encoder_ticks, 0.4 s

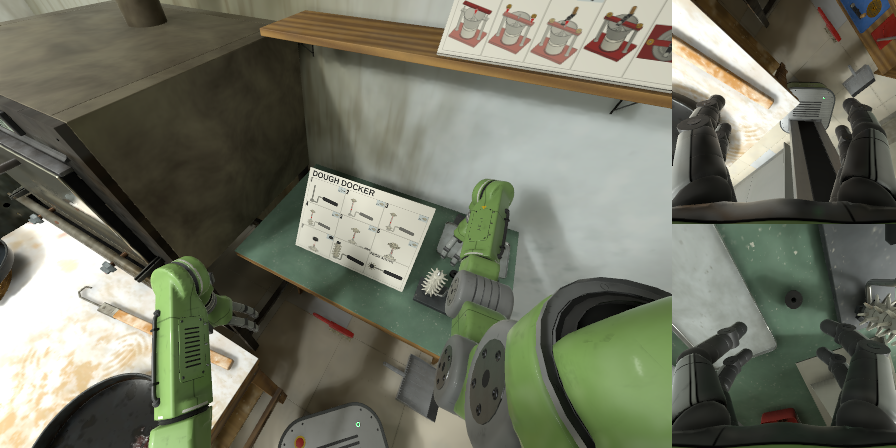R joints 39 17 41 41 137 123 -19, 482 -525 96, -1 1 -100, -45 89 1, 81, tips 18 -49 146, 18 48 147, -18 48 147, -18 -48 147. L joints 1 -45 81 71 128 138 -143, 395 200 129, 0 0 -100, 0 -100 0, 126, tips 18 74 147, 18 -74 147, -18 -74 147, -18 74 147. Torso joints 830. Base. Camera 109 -21 812, 62 -15 -77, -24 -97 0
2495,2239,2518,2513,3609,3452,1834,81,18,-49,146,18,48,147,-18,48,147,-18,-48,147,2056,1539,2971,2859,3502,3613,422,126,18,74,147,18,-74,147,-18,-74,147,-18,74,147,830,0,0,2048

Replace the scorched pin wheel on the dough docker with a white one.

2504,2157,2537,2534,3653,3381,1563,82,18,-49,146,18,49,147,-18,49,146,-18,-48,147,2055,1540,2971,2858,3502,3614,423,126,18,74,147,18,-74,147,-18,-74,147,-18,74,147,830,0,0,2048
